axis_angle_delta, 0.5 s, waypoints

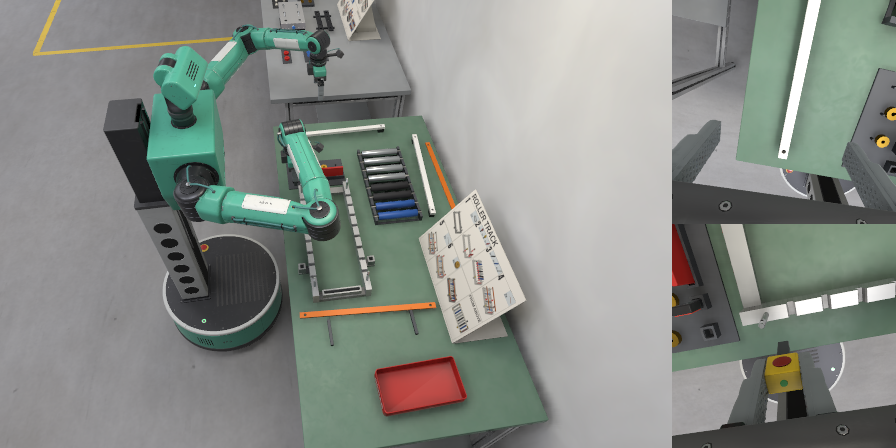R 395 -51 176, 0 1 -100, -5 -100 -1, 27. L 547 358 244, 0 0 -100, 0 -100 0, 110. Base. Camera 305 -1172 1350, 13 59 -80, 98 -18 3

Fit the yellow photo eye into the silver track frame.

right position: -1.4 -19.8 -1.5; rotation: -0.82 0.14 0.55 0.9; gripper: 0.0
left position: 0.0 0.0 0.0
